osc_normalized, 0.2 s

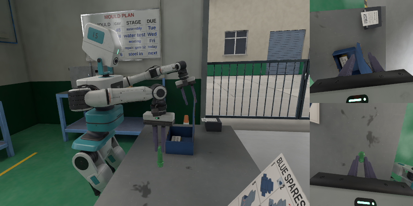R 483 -381 159, 0 0 -100, -99 11 0, 20. L 623 117 254, 28 -7 -96, 96 -1 28, 52. Base. Camera 610 -1092 544, -19 95 -23, 98 19 -4

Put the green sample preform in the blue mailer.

[0.000, 0.000, 0.000, 0.000, 0.000, 0.000, 0.76, 0.019, 0.004, -0.001, -0.001, -0.004, 0.012, 0.19, 0.000, 0.000, 0.000]
